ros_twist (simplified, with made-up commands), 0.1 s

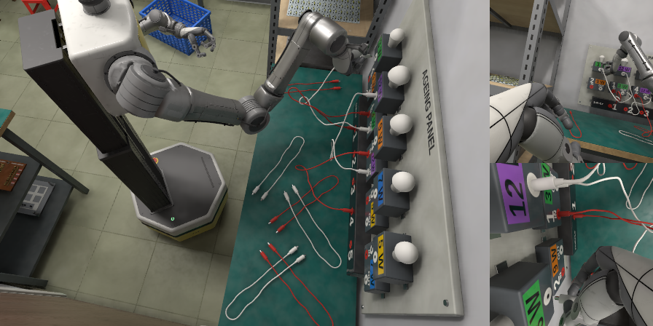R 777 -235 1135, 94 24 -22, -18 -19 -97, 1, tips 18 38 122, 19 61 124, 7 49 67, -11 47 60. L 360 187 940, 17 -84 -52, -90 8 -42, 11, tips 17 -32 122, 18 -70 124, 7 -47 80, -11 -44 71. Base. Camera 142 -787 1868, 15 42 -90, 92 -38 -2

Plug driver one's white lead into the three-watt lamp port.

right_twist: {linear: {x: 0.020, y: -0.021, z: 0.003}, angular: {x: 0.01, y: 0.07, z: -0.12}}
right_gripper: {position: 0.000}
right_thumb: {thumb_x: 0.000, thumb_y: 0.000, thumb_z: 0.000}
right_index: {index_x: 0.000, index_y: 0.000, index_z: 0.000}
right_middle: {middle_x: 0.000, middle_y: 0.000, middle_z: 0.000}
right_ring: {ring_x: 0.000, ring_y: 0.000, ring_z: 0.000}
left_twist: {linear: {x: 0.000, y: 0.000, z: 0.000}, angular: {x: 0.00, y: 0.00, z: 0.00}}
left_gripper: {position: 0.011}
left_thumb: {thumb_x: 0.000, thumb_y: 0.000, thumb_z: 0.000}
left_index: {index_x: 0.000, index_y: 0.000, index_z: 0.000}
left_middle: {middle_x: 0.000, middle_y: 0.000, middle_z: 0.000}
left_ring: {ring_x: 0.000, ring_y: 0.000, ring_z: 0.000}
cmd_vel: {linear: {x: 0.000, y: 0.000}, angular: {z: 0.00}}
